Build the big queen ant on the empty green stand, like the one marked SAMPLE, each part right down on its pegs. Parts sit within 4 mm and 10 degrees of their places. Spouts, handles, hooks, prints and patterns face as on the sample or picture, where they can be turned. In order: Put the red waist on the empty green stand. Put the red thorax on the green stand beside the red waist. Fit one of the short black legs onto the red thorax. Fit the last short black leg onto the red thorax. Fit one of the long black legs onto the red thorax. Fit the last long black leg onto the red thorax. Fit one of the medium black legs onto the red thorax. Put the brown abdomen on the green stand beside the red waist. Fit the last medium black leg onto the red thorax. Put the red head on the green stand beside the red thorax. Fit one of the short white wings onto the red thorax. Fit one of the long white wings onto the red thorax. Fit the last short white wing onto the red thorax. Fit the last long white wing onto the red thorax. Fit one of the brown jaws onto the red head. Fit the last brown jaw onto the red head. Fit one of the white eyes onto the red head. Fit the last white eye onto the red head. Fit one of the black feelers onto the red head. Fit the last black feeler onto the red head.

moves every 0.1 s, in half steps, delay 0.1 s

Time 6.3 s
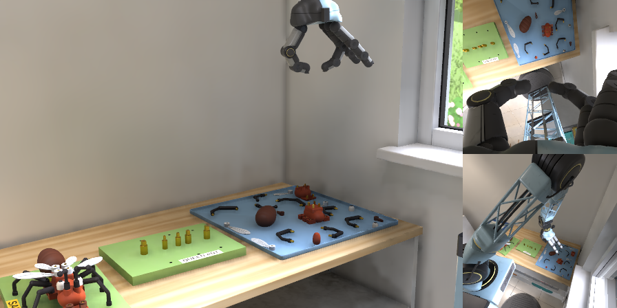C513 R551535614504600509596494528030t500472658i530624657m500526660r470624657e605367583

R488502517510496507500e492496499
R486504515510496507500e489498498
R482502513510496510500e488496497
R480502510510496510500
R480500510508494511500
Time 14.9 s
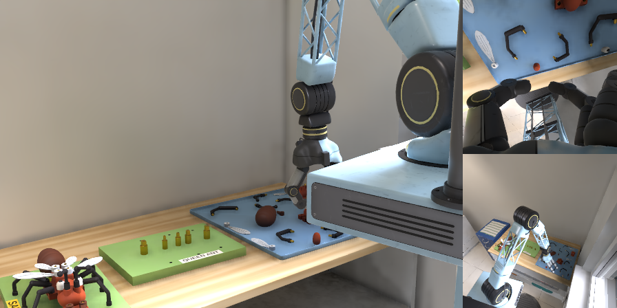C513 R554620609507600502596493527030t500472658i530624657m500526660r470624657e559441570

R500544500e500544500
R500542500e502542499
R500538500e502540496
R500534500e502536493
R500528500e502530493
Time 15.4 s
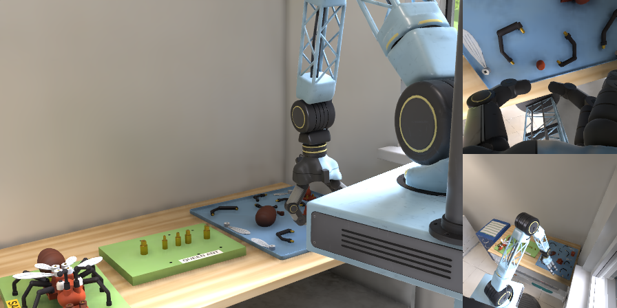C513 R554630609507600502596493527030t500472658i530624657m500526660r470624657e559452570

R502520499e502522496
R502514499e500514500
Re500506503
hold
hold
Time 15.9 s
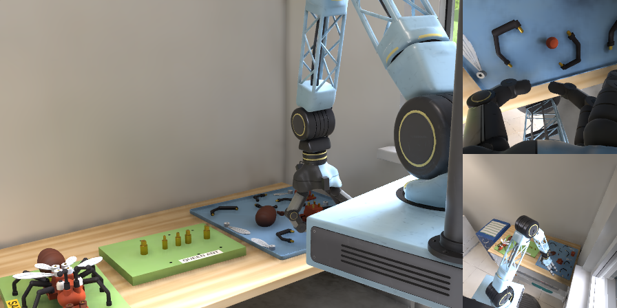C513 R554634609507600502596493527030t500472658i530624657m500526660r470624657e559457569

hold
R499486508499510498500
R499474518498524497500
R499476536497544492500
R500490550497562490500
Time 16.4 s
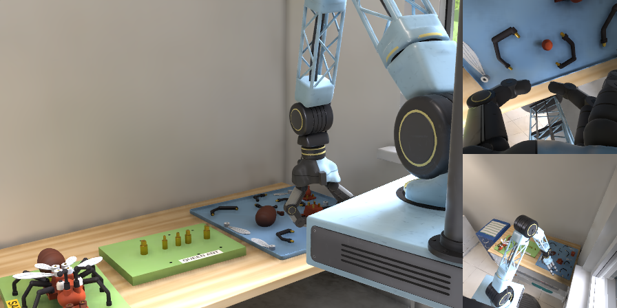C513 R554631611508600500598492516030t500472658i530624657m500526660r470624657e559456567

R497502560498570487500e448534517
R500506557499568486500e447540520
R500508547500554487500e453538518
R499510536502540489500e462532513
R500510523501528492500e471526512
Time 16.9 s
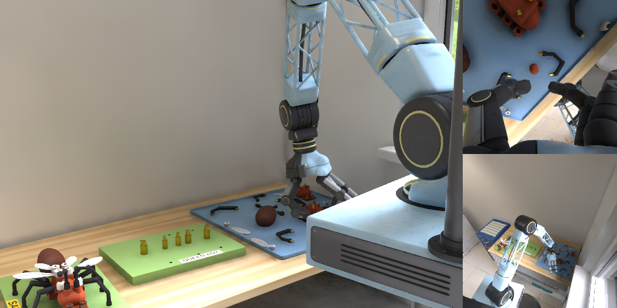C513 R554631624516598491591482463030t500472658i530624657m500526660r470624657e548463571

R499512516501520494500e477520510
R500512510500510497500
R500514503502504499500
hold
R500504500
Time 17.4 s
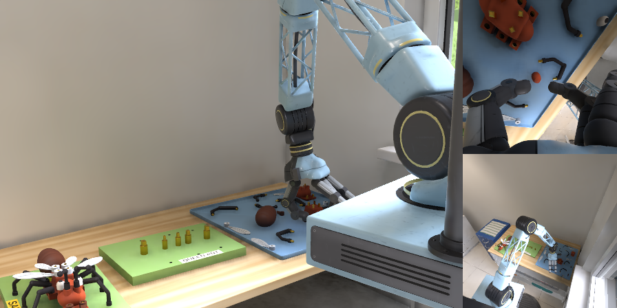C513 R554634627519598490585479451030t500472658i530624657m500526660r470624657e543468573

hold
hold
hold
R502518499
R503536500498500501500
R501544502
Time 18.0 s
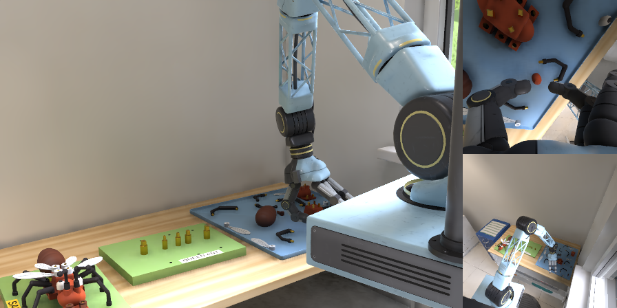C513 R554637627519598490585479451030t500472658i530624657m500526660r470624657e542469574

R500538503
R500522500501500502500
hold
Rt500503501m500496500
R502506499t500505501m500495500
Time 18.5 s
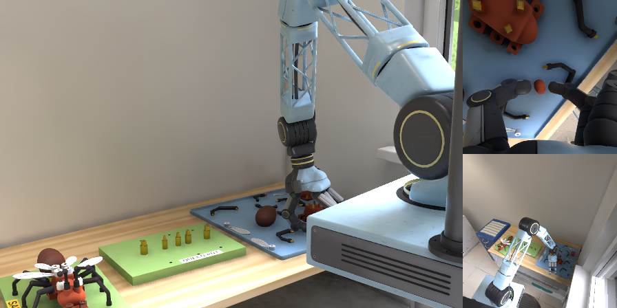C513 R554642628517598490585480451030t500473657i530624657m500526660r470624657e542474578

Rm500495500
Rm500495500
Rt500503500m500495500
Rt500503500m500495500
Rt500504500m500495500
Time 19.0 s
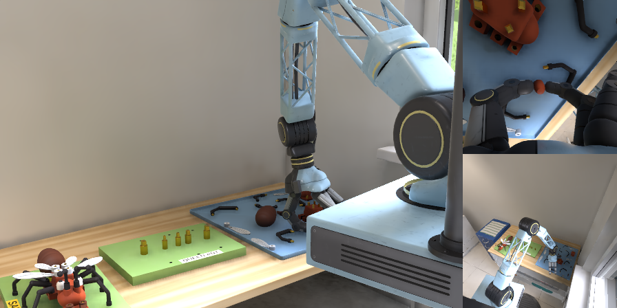C513 R554643628517598490585481451018t500477658i530624657m500518660r470624657e543474578

Rt500501499m500496498
Rt500505497i500497503m500490494r500494505
Rt500508495i500493506m500484490r500493506
Rt500509495i500491508m500483490r500492506
Rt500511496i500492506m500483491r500492506
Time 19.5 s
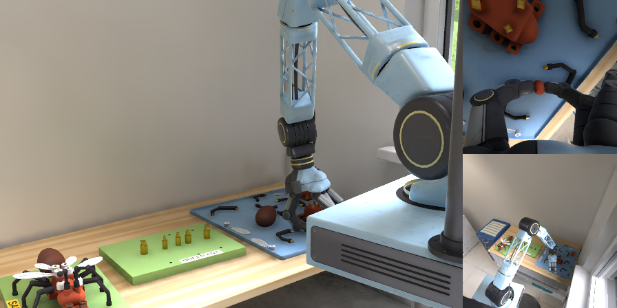C513 R554643628517598490585480451014t500478656i530620661m500516659r470619661e542474578

Ri500492506r500492506
Rt500510496i500493505r500492505
Rr500492505
R502490499r500492505
R500470500500500500500i500501499r500492505
